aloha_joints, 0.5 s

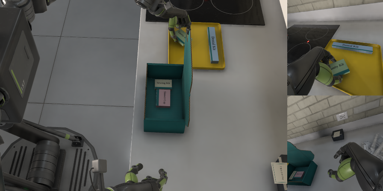R joints 37 65 -1 98 95 -70 47, 509 -340 193, 17 80 -57, 98 -21 0, 24, tips 15 20 124, 15 74 126, 6 43 74, -10 40 66, -21 39 60. L joints 86 56 -84 97 52 -67 96, 610 293 39, 27 -31 -91, -76 -65 -1, 27, tips 15 -17 124, 15 -74 125, 6 -44 68, -10 -40 60, -21 -40 54. Torso joints 332. Base. Camera 506 -711 1023, -2 58 -81, 100 5 0
[1.500, 0.984, -1.473, 1.695, 0.900, -1.168, 1.673, 0.28, 0.015, -0.017, 0.124, 0.015, -0.074, 0.125, 0.006, -0.044, 0.068, -0.010, -0.040, 0.060, -0.021, -0.040, 0.054, 0.651, 1.127, -0.025, 1.712, 1.652, -1.226, 0.814, 0.25, 0.015, 0.020, 0.124, 0.015, 0.074, 0.126, 0.006, 0.043, 0.074, -0.010, 0.040, 0.066, -0.021, 0.039, 0.060, 0.332, 0.000, 0.000, 0.000]

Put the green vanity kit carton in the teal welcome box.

[1.538, 0.982, -1.445, 1.691, 0.941, -1.214, 1.637, 0.13, 0.015, -0.027, 0.123, 0.016, -0.064, 0.123, 0.006, -0.044, 0.063, -0.010, -0.042, 0.056, -0.021, -0.041, 0.051, 0.651, 1.127, -0.025, 1.712, 1.652, -1.226, 0.814, 0.25, 0.015, 0.019, 0.124, 0.015, 0.075, 0.126, 0.006, 0.043, 0.074, -0.010, 0.040, 0.065, -0.021, 0.039, 0.060, 0.332, 0.000, 0.000, 0.000]
